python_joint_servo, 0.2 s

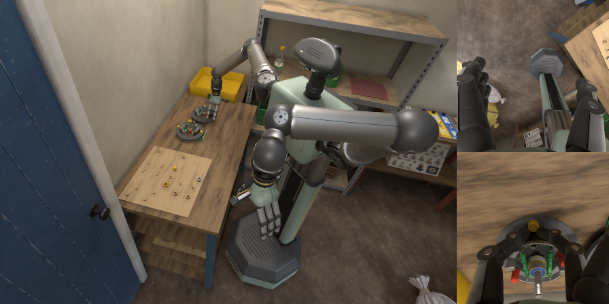R joints 67 118 -120 85 -40 14 18, 48 -734 69, 0 0 -100, 74 68 0, 11, tips 0 -15 145, 23 103 129, 0 14 147, -23 101 130. L joints 155 32 -138 100 -78 49 -130, 494 265 509, 0 0 -100, 0 -100 0, 126, tips 0 76 145, 23 -74 147, 0 -74 147, -23 -74 147. Torso joints 843. Base. Camera 809 546 1135, -42 -58 -70, -85 52 8
right.servo_j([1.166, 2.057, -2.087, 1.490, -0.701, 0.246, 0.323])
right.gripper.move(0.011)
right.move_thumb(0.000, -0.015, 0.145)
right.move_index(0.023, 0.103, 0.129)
right.move_middle(0.000, 0.014, 0.147)
right.move_ring(-0.023, 0.101, 0.130)
left.servo_j([2.703, 0.551, -2.408, 1.749, -1.362, 0.864, -2.261])
left.gripper.move(0.126)
left.move_thumb(0.000, 0.076, 0.145)
left.move_index(0.023, -0.074, 0.147)
left.move_middle(0.000, -0.074, 0.147)
left.move_ring(-0.023, -0.074, 0.147)
torso.move(0.843)
base.move(0.000, 0.000, 0.000)

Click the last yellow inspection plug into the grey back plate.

right.servo_j([1.162, 2.059, -2.083, 1.489, -0.704, 0.249, 0.321])
right.gripper.move(0.023)
right.move_thumb(0.000, -0.021, 0.145)
right.move_middle(0.000, 0.020, 0.146)
right.move_ring(-0.023, 0.102, 0.130)
left.servo_j([2.702, 0.550, -2.407, 1.749, -1.361, 0.863, -2.258])
